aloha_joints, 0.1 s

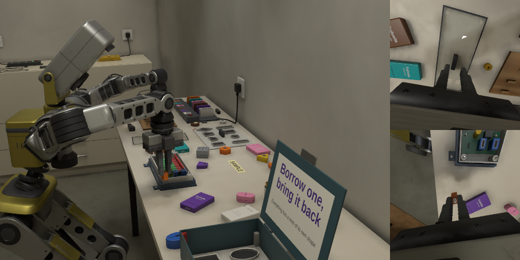R joints 131 53 -118 107 -66 90 -72, 407 -250 898, 0 -1 -100, 86 50 -1, 13. L joints 93 77 -76 119 99 -104 54, 351 329 858, 0 0 -100, -18 98 0, 26. Torso joints 229. Base. Camera 516 -1533 1430, -1 95 -30, 100 0 -3
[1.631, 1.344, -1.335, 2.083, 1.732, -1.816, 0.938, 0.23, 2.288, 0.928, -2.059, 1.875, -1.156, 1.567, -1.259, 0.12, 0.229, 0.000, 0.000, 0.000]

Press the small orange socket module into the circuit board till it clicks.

[1.631, 1.344, -1.335, 2.083, 1.732, -1.815, 0.938, 0.23, 2.272, 0.769, -2.038, 1.876, -1.091, 1.486, -0.992, 0.00, 0.229, 0.000, 0.000, 0.000]
